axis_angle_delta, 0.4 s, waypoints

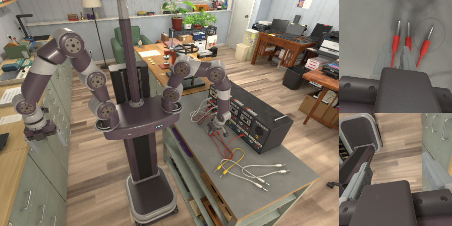R 150 -435 303, 0 0 -100, 0 -100 0, 94. L 147 442 54, -38 4 -92, 11 99 0, 22. Base. Camera 831 -154 889, -73 30 -62, 39 92 0

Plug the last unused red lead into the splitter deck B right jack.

right position: 0.1 0.0 0.0
left position: -0.9 -0.1 -2.7; rotation: 0.18 0.97 -0.16 3.2
base: 0.0 0.0 0.0
